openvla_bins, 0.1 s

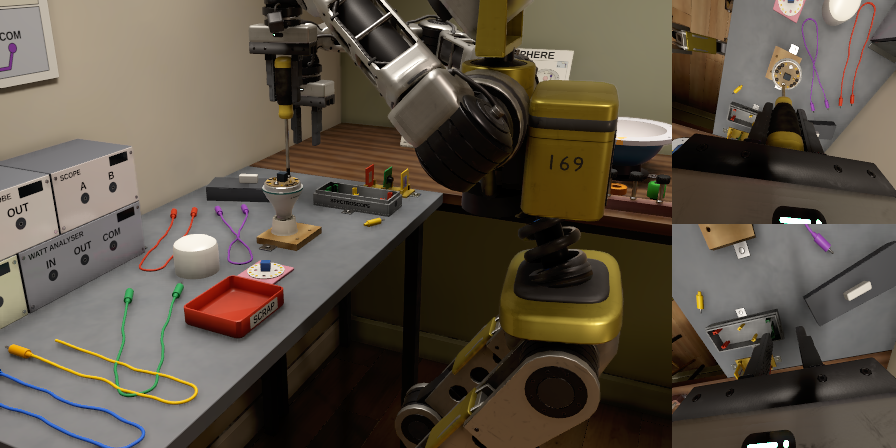R -61 -180 1433, 1 93 36, -89 -15 42, 34. L -92 -232 1227, 1 93 36, -96 -10 27, 31. Base. Camera 496, -1 -93 -36

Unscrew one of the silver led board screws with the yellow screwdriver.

128 128 128 128 128 128 78 128 128 128 128 128 128 0 128 128 128
